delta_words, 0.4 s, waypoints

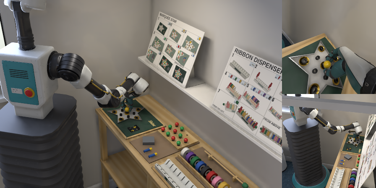R -71 1109 1776, 1 100 0, -75 1 66, 29, tips 15 25 124, 24 69 125, 6 69 125, -10 41 66, -21 39 60. Base. Camera 1160, 1 49 87, 100 -1 0

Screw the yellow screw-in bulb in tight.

R up 1 ccw 7 close 6t500504500i500500500m500495500r500500500l500500500 B500500500
